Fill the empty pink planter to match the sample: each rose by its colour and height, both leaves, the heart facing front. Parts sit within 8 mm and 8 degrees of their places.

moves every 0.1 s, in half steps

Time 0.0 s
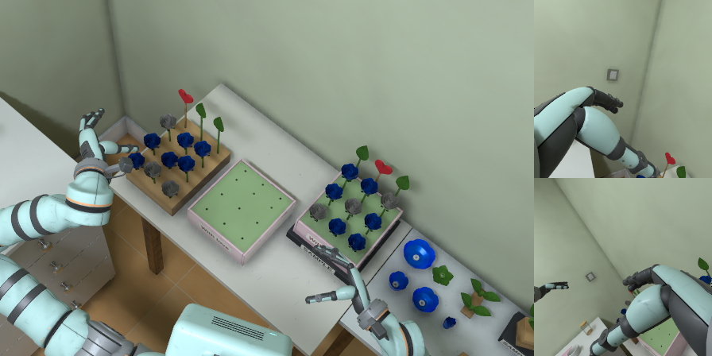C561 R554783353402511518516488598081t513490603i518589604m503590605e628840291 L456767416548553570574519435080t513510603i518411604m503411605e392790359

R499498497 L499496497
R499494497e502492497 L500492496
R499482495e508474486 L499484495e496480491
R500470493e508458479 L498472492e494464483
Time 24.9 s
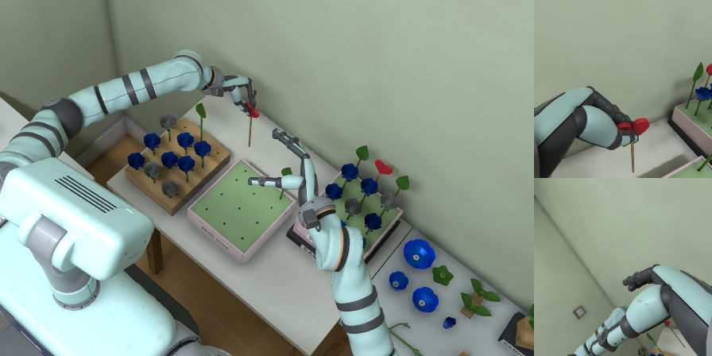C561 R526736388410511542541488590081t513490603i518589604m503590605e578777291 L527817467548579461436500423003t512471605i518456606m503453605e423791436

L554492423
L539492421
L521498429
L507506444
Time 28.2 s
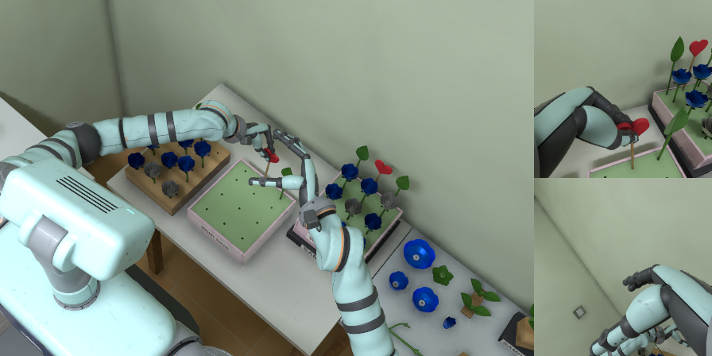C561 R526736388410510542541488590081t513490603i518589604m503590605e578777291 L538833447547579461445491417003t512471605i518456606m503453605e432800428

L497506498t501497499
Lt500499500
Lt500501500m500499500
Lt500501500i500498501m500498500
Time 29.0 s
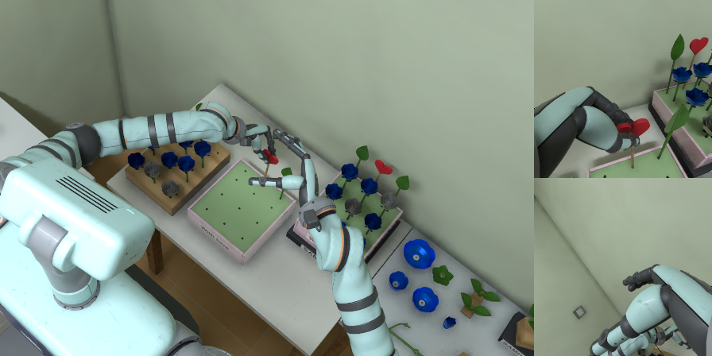C561 R526736388410510542541488590081t513490603i518589604m503590605e578777291 L538834447547579461445491417013t512476605i517452607m503448605e432801427

Lt501500499i500490500m500498500
Li500497499
hold
Lt500499500
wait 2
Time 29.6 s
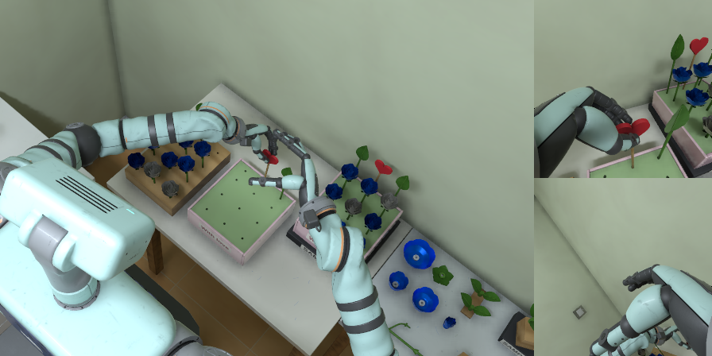C561 R526736388410510542541488590081t513490603i518589604m503590605e578777291 L538834447547579461445491417015t513475604i517447605m503447605e432801427

L498480499t500502500i500498500m500498501
L496462500
L491452504
L485450510500502500500
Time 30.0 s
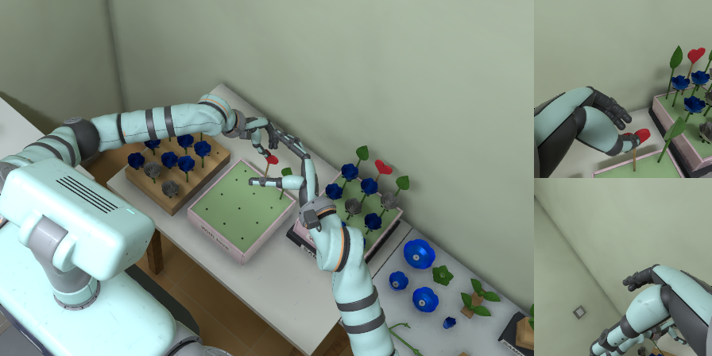C561 R526736388410510542541488590081t513490603i518589604m503590605e578777291 L537826448547579461445491417019t513477604i517445605m503445606e431798429

L463462527
L440476544501504498500
L427488555502504497500
L421498560504504498500
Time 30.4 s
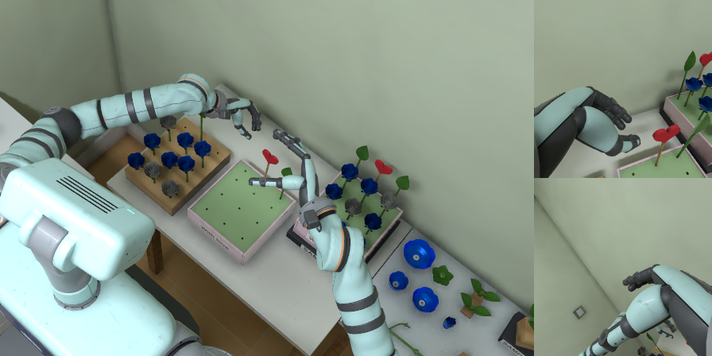C561 R526736388410510542541488590081t513490603i518589604m503590605e578777291 L524822458547579461443493418019t513477604i517445605m503445606e421795433

L418502561504506498500
L419502559502506497500
L421502560502504497500
L422502559504504498500
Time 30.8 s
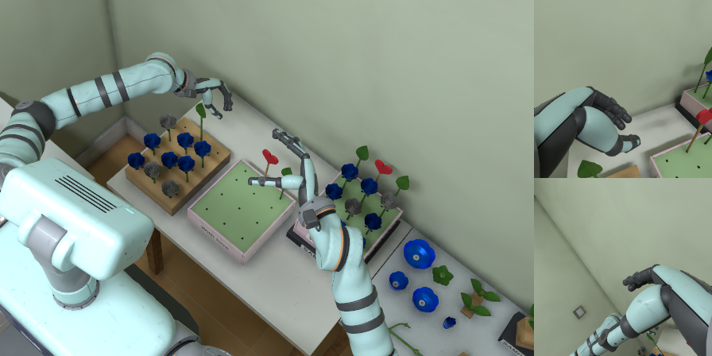C561 R526736388410511542541488590081t513490603i518589604m503590605e578777291 L506823472547579461439497420019t513477604i517445605m503445606e408793435

L422500559504506498500
L425502558502504497500
L433504551502504497500
L445506540
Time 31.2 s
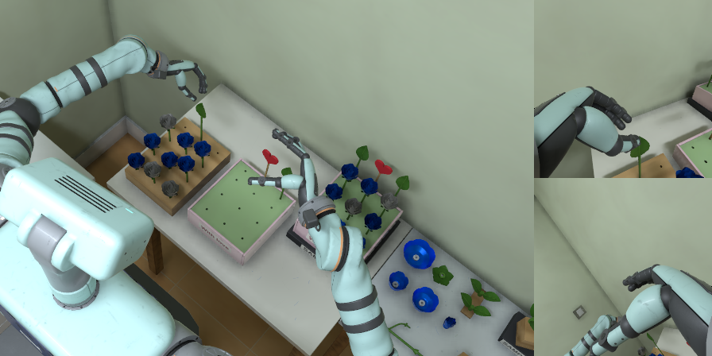C561 R526736388410511542541488590081t513490603i518589604m503590605e578777291 L491824484548578460437499423019t513477604i517445605m503445606e400792435

L465510524
L483516509502500501500
L495510501
hold
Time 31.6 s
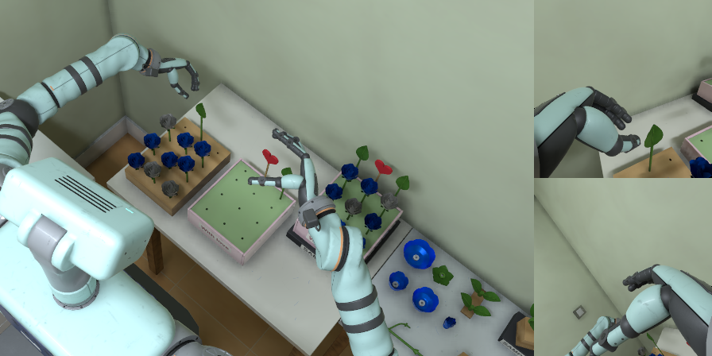C561 R526736388410511542541488590081t513490603i518589604m503590605e578777291 L487827487547579461436500423019t513477604i517445605m503445606e399792434

hold
hold
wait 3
L502496497
hold
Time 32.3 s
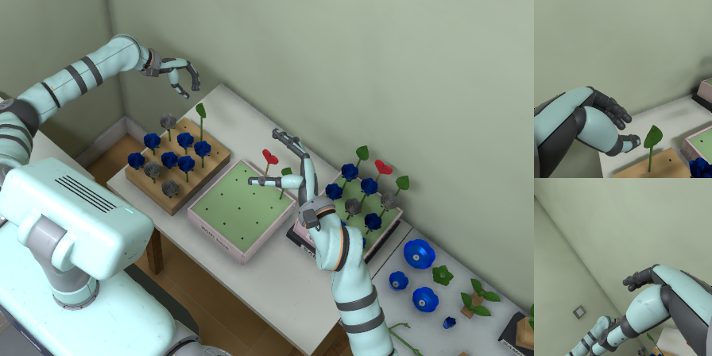C561 R526736388410511542541488590081t513490603i518589604m503590605e578777291 L488827487547579461436500423019t513477604i517445605m503445606e400792434

hold
hold
L508514491
L517530482
L523538476
